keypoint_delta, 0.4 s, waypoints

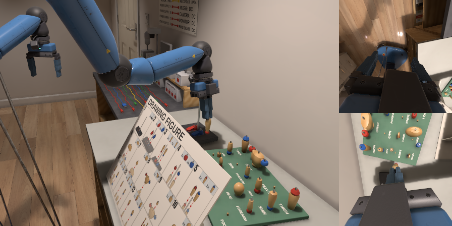R 148 392 862, 16 96 -22, -83 1 -56, 5. L -506 316 1070, 0 100 0, 100 0 -1, 94. Base. Camera 1325, 1 41 91, 100 -3 0

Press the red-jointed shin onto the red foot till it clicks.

R444500577499501503508501505 L500500500500500500500500500 B500500500
